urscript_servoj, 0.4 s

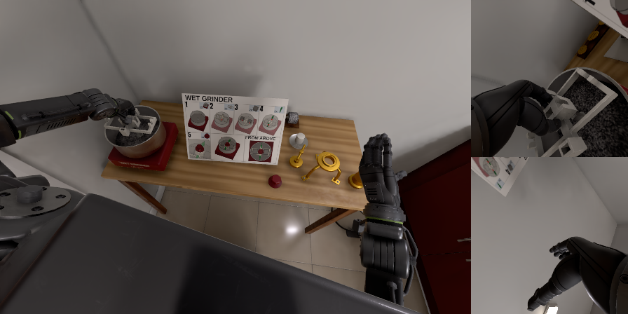R joints -29 12 0 140 -21 -4 -41, 429 -228 417, 88 -47 6, 41 82 40, 81, tips 13 -10 103, 18 89 104, 3 90 105, -11 90 102, -24 88 86. L joints 41 83 -71 86 43 -32 41, 466 580 221, -3 26 -97, -98 -19 -2, 23, tips 13 -21 104, 20 -57 105, 6 -57 105, -9 -35 47, -18 -35 43. Torso joints 884. Base. Head 19 59. Camera 117 24 778, 49 16 -86, 32 -95 0
servoj([-0.5066, 0.2062, 0.0046, 2.4446, -0.3616, -0.0693, -0.7192]) # right
rq_move(0) # right
set_thumb([0.013, -0.010, 0.103]) # right
set_index([0.018, 0.089, 0.104]) # right
set_middle([0.003, 0.090, 0.105]) # right
set_ring([-0.011, 0.090, 0.102]) # right
set_little([-0.024, 0.088, 0.086]) # right
servoj([0.7243, 1.4507, -1.2475, 1.5074, 0.7554, -0.5516, 0.7159]) # left
rq_move(183) # left
set_thumb([0.013, -0.021, 0.104]) # left
set_index([0.020, -0.057, 0.105]) # left
set_middle([0.006, -0.057, 0.105]) # left
set_ring([-0.009, -0.035, 0.047]) # left
set_little([-0.018, -0.035, 0.043]) # left
set_torso([0.884])
set_base([0.000, 0.000, 0.0000])
set_head([0.3235, 1.0285])

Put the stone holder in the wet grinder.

servoj([-0.5071, 0.2048, 0.0049, 2.4444, -0.3623, -0.0676, -0.7197]) # right
servoj([0.7265, 1.4096, -1.2511, 1.4280, 0.8354, -0.5242, 0.6255]) # left
rq_move(230) # left
set_thumb([0.015, -0.041, 0.098]) # left
set_index([0.019, -0.047, 0.102]) # left
set_middle([0.005, -0.047, 0.101]) # left
set_ring([-0.008, -0.035, 0.047]) # left
set_little([-0.018, -0.035, 0.042]) # left
set_head([0.3245, 1.0263])
